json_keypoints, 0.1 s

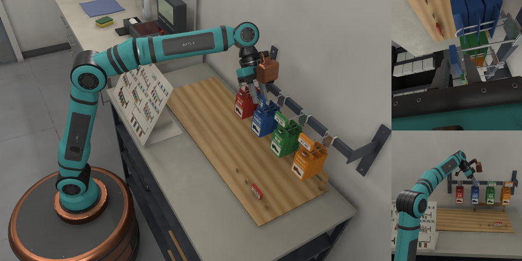R 606 -560 321, -14 -56 -82, 97 -26 1, 28. Base. Camera -208 -1056 1031, 51 51 -69, 72 -69 3
{"arm": {"points": [621.9, -492.8, 418.7, 582.3, -554.0, 320.4, 628.8, -566.3, 321.1]}, "base": [0.0, 0.0, 0.000]}

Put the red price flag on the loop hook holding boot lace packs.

{"arm": {"points": [623.3, -488.9, 427.9, 583.8, -550.1, 329.6, 630.4, -562.4, 330.4]}, "base": [0.1, -0.1, 0.000]}
